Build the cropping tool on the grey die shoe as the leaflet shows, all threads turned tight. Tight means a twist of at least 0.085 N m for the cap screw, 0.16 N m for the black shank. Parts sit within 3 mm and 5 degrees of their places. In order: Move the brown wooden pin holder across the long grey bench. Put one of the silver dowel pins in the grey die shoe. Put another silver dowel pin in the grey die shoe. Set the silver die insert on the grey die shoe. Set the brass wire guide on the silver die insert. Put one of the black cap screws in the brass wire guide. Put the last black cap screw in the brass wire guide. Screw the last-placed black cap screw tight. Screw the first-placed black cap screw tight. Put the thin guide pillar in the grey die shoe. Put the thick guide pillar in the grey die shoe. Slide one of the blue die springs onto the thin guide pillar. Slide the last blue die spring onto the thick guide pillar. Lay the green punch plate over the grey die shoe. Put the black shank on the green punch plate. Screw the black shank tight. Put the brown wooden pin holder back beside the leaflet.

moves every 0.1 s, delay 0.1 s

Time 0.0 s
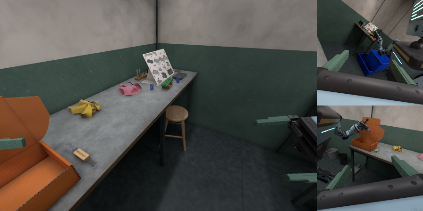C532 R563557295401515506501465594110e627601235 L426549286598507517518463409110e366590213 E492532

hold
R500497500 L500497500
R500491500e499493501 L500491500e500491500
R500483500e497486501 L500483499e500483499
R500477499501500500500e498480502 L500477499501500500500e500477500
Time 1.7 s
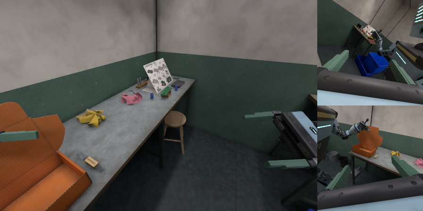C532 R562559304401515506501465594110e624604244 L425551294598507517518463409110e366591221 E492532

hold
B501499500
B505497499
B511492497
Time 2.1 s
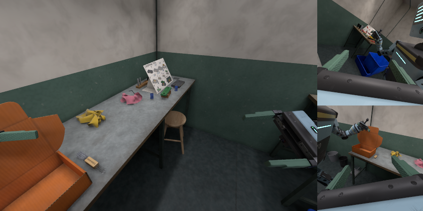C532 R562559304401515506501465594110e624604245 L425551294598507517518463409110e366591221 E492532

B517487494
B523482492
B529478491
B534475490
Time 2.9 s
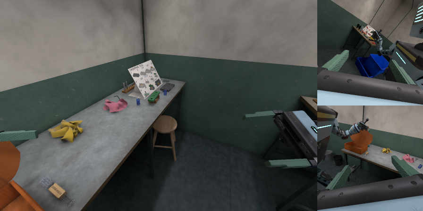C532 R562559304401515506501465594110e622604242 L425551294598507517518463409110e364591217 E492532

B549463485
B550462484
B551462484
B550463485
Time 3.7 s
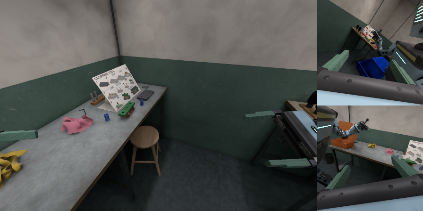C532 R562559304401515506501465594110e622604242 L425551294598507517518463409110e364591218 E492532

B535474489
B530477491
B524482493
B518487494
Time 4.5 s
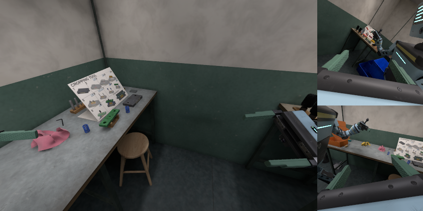C532 R562559304401514506501465594110e624604244 L425551294598507517518463409110e366591220 E492532

B520502494
B530502490
B538502487
B546502485
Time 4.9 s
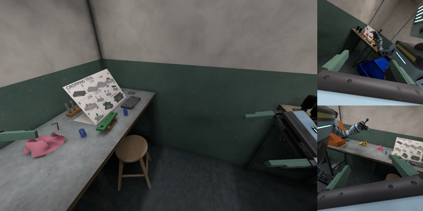C532 R562559304401515506501465594110e624604243 L425551294598507517518463409110e366591218 E492532

B553503483
B558503481
B563504480
B566504479
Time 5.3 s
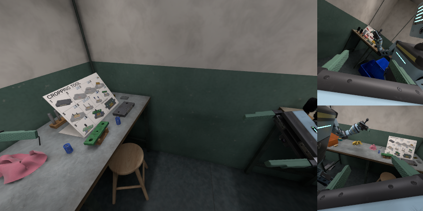C532 R562559304401515506501465594110e624604242 L425551294598507517518463409110e366591216 E492532

B568504478
B568503477
B568503478
B566504478
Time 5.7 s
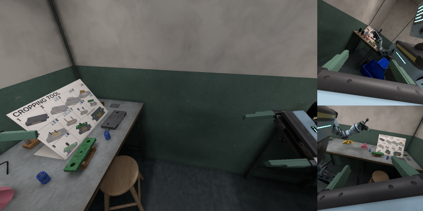C532 R562559304401515506501465594110e624604244 L425551294598507517518463409110e366591221 E492532

B563504479
B558503481
B553503483
B546503485
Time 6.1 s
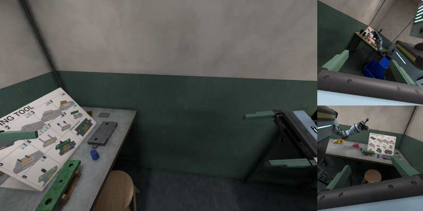C532 R562559304401515506501465594110e624603244 L425551294598507517518463409110e366591220 E492532

B539502487
B531502490
B522502493
B512501496
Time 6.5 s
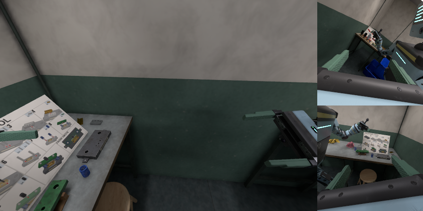C533 R562559304401515506501465594110e624603243 L425551294598507517518463409110e366591220 E492532

hold
hold
hold
hold
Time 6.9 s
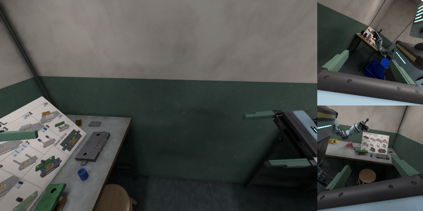C532 R562559304401515506501465594110e624604245 L425551294598507517518463409110e366591221 E492532

hold
hold
hold
E501501
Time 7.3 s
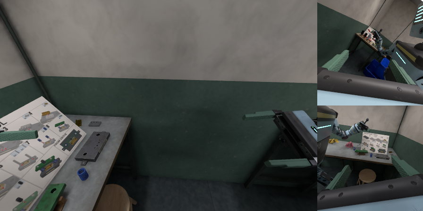C532 R562559304401515506501465594110e624604244 L425551294598507517518463409110e366591221 E492532

E514511
E541532
E575559
E605582
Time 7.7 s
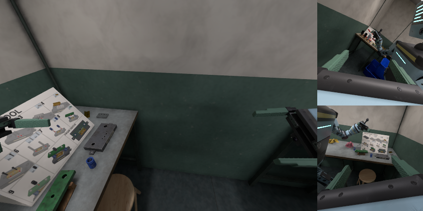C539 R572557295403515520514465593110e625601227 L435549305600507503505463407110e366588241 E500539

E621594
E619592
E599577
E565550
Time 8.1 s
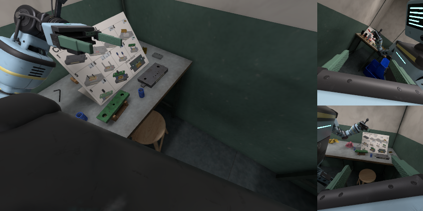C559 R593550261422515560553465577110e611594176 L475542329591507459464463414110e384582301 E525559

hold
hold
hold
hold
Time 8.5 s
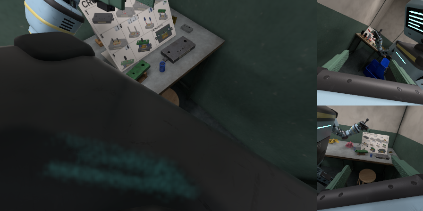C566 R597548247433515573565465567110e601592160 L491540334583507445451463421110e398580322 E535566

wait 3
E503486
E509458
E516425
E521402
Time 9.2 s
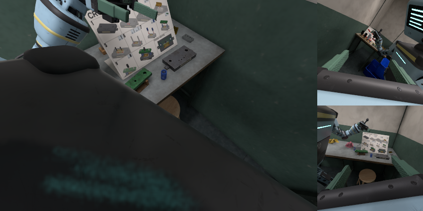C561 R597549243434515574566465566110e599594157 L493541332582507443449463422110e399581322 E536560

E522398
E519415
E512446
hold
